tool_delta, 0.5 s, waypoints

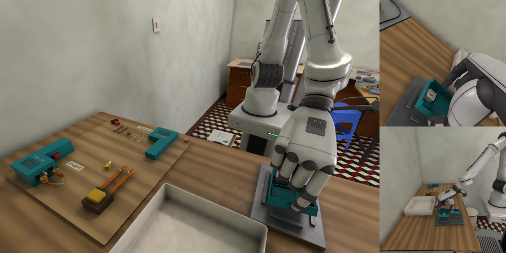R 258 352 290, -8 100 -4, -47 -7 -88, 43, tips 22 23 176, 22 111 178, 9 64 90, -15 60 80, -31 59 73. Base. Camera 433, 0 51 86, 100 0 0

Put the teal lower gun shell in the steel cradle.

R500498513502500499485t502530495i503469494m500499500r500501500l501500501 B500500500
